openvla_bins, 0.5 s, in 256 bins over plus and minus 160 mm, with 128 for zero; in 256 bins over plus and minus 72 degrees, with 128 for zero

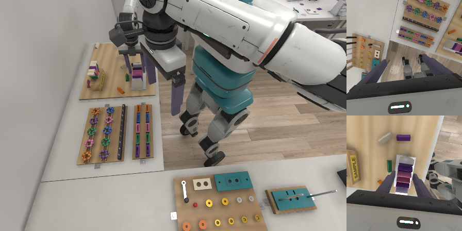R -197 -247 896, -2 56 83, 99 -7 7, 62. L -30 -62 482, -2 56 83, -52 -71 47, 128. Base. Camera 1532, 2 -56 -83

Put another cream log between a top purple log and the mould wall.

114 84 95 117 119 111 124 128 128 128 128 128 128 255 128 128 128
